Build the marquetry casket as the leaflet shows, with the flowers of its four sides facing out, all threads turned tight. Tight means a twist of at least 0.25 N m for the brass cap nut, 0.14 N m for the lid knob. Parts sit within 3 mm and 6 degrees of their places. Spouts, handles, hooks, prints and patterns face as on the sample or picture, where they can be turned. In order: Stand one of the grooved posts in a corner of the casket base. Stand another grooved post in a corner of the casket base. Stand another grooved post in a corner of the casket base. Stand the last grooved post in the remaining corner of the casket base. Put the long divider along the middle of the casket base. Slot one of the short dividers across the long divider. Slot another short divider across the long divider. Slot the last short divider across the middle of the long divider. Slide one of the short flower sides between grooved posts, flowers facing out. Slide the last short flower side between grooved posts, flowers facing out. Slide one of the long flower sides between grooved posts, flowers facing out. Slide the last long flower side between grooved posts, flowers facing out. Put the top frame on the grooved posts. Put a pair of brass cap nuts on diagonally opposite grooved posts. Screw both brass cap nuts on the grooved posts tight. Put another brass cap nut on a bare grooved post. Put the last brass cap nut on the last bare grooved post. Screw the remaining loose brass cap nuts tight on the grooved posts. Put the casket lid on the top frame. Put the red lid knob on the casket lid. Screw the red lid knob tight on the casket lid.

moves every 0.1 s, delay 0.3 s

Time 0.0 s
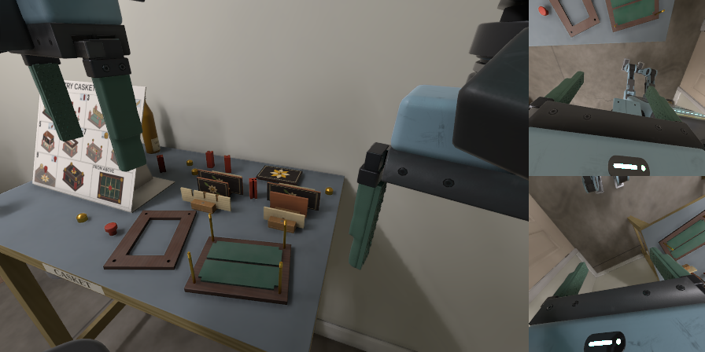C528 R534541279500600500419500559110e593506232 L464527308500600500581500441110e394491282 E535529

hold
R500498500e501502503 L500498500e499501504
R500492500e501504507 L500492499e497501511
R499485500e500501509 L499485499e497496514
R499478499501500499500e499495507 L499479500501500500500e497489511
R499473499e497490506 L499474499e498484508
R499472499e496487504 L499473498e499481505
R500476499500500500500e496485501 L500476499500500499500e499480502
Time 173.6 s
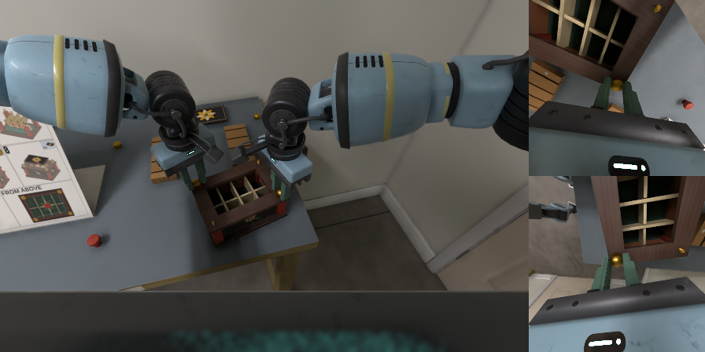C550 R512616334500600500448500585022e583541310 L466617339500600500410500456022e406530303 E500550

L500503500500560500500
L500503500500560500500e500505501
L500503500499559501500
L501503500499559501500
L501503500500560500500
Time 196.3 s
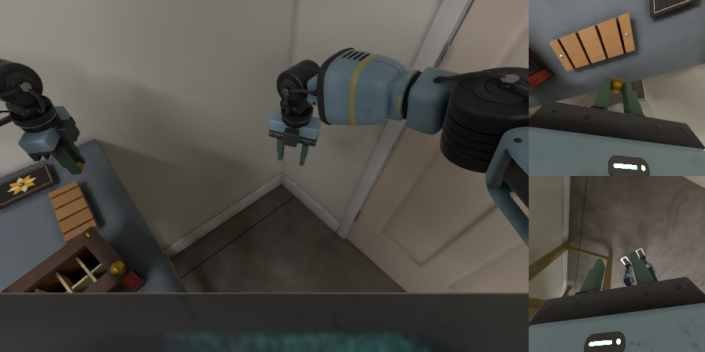C550 R521625368500600499596500473046e570552311 L399612345500600501484499599022e372538274 E500550

R500500500 L516483470e493496484
L506493488e498496494
L501499498
L500500500499500500500
hold
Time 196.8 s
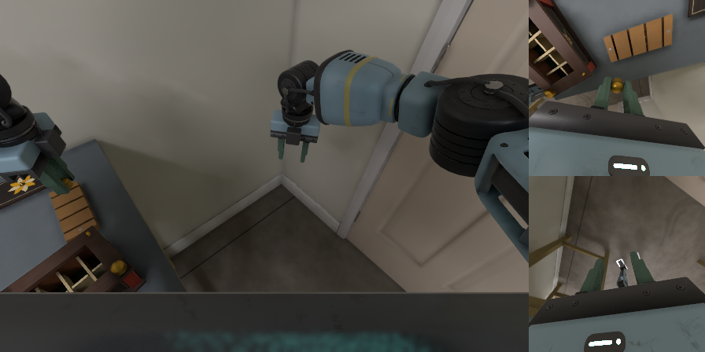C550 R522626370500600500598500478046e569552312 L408601327500600501484499599022e365536263 E500550

hold
hold
hold
B499502502
B497506508
B494511517
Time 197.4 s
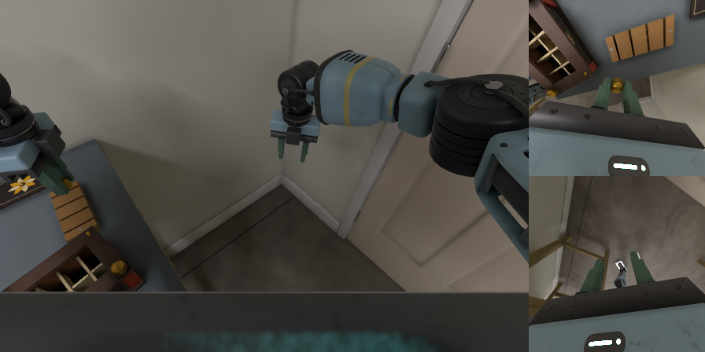C550 R522626370500600500598500478046e569552311 L408601326500600500484500599022e365536263 E500550

B490517527
B487523535
B484527542
B482530547
B481533551
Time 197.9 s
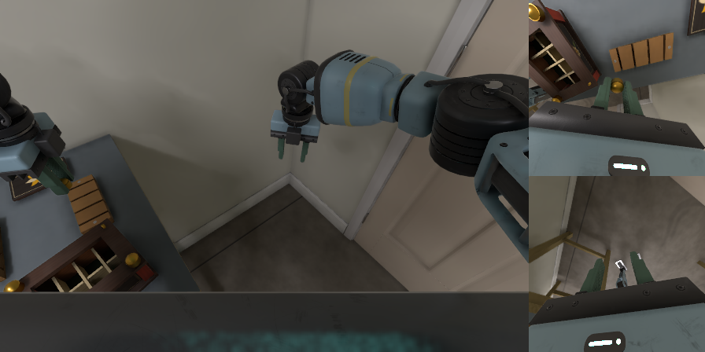C550 R522626370500600500598500478046e566552311 L408601326500600500484500599022e363535260 E500550

B480534553
B480535554
B480534552
B481532549
B483529545
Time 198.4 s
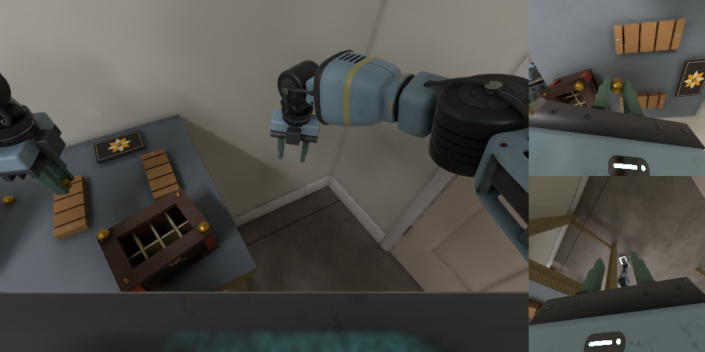C550 R522626370500600500598500478046e565552312 L409601326500600500484500599022e363536259 E500550

B485525540
B488521533
B491515524
B495510515
B498504507
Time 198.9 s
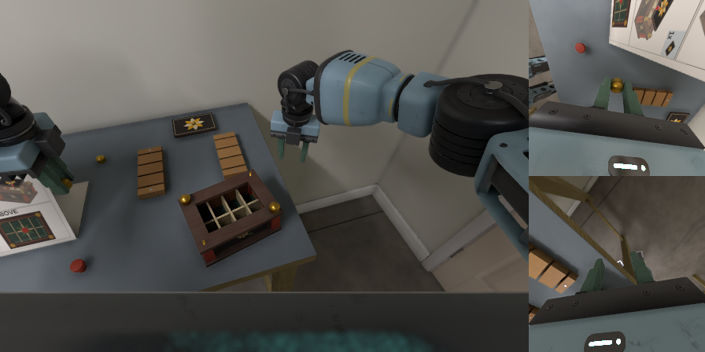C550 R522626370500600500598500478046e567552312 L409601326500600500484500599022e364536261 E500550

B502503505
L502500501 B507507510
B512514519
B515521527
B519526534
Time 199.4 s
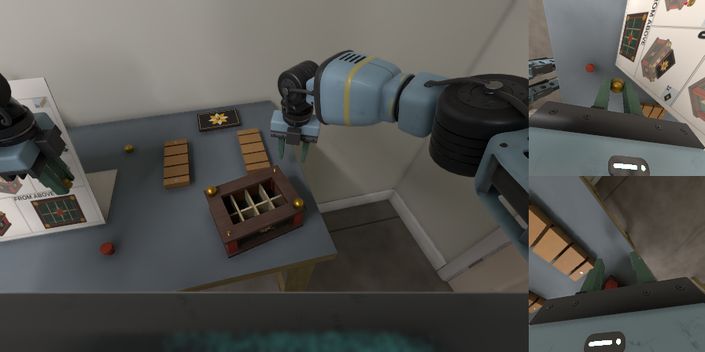C550 R522626370500600500598500478046e567552313 L408601326500600500484500599022e364536263 E500550

B522530539
B524533544
B526535547
B527536549
B528537550
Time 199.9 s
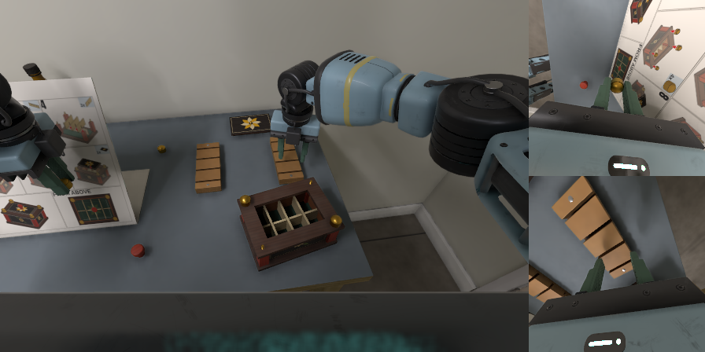C550 R522626370500600500598500478046e565552314 L409601326500600500484500599022e363536262 E500550

B527537549
B526536547
B524533544
B522529540
B519525534
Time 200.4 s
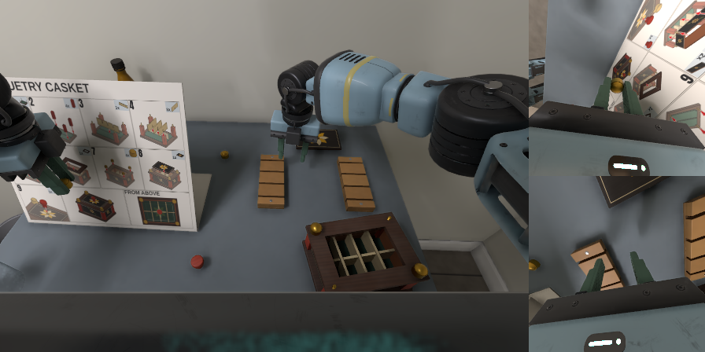C550 R522626370500600500598500478046e566552314 L409601326500600500484500599022e363536262 E500550

B516520527
B512515520
B507509513
hold
hold
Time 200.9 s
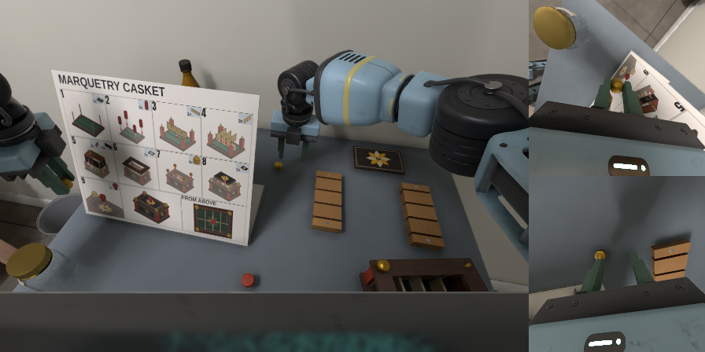C550 R522626370500600500598500478046e568552312 L409601326500600500484500599022e365536262 E500550

hold
hold
hold
hold
hold
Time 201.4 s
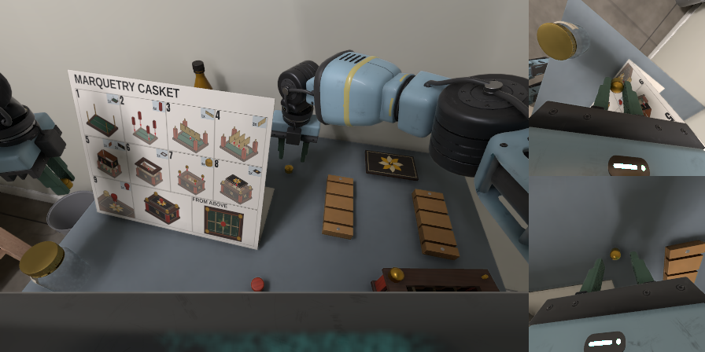C550 R522626370500600500598500478046e569552312 L409601326500600500484500599022e365536263 E500550

hold
R502500500
R503500500500501500500
hold
hold
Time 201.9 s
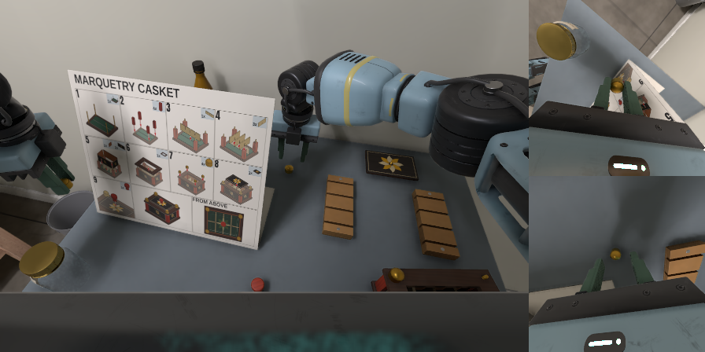C550 R522626370500600500598500478046e569552311 L409601326500600500484500599022e365536263 E500550

hold
R496509498
R493518496
R494524496
R498523499
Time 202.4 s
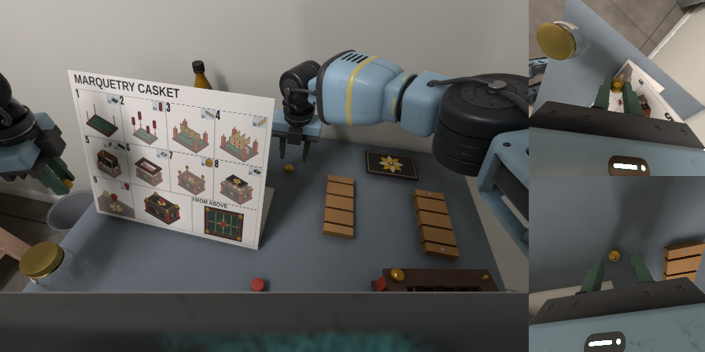C550 R523626370500600500597500477046e569553311 L409601326500600500484500599022e365535263 E500550

R500518500
R500510500
hold
R500501500
R500501500500500500460
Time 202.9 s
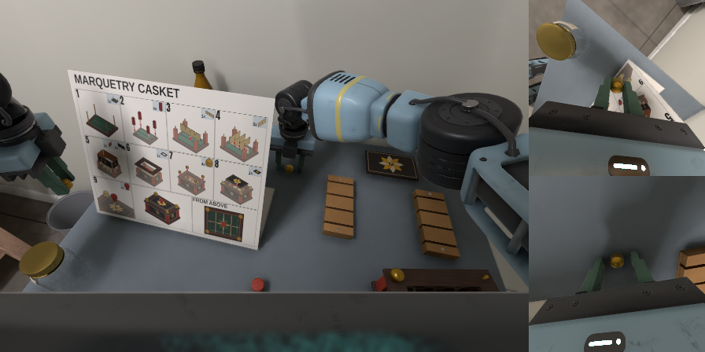C550 R520637369500600500597500477046e566559311 L409601326500600500484500599022e365536263 E500550

R500501500500500500460
R500501500500500500462
hold
hold
hold
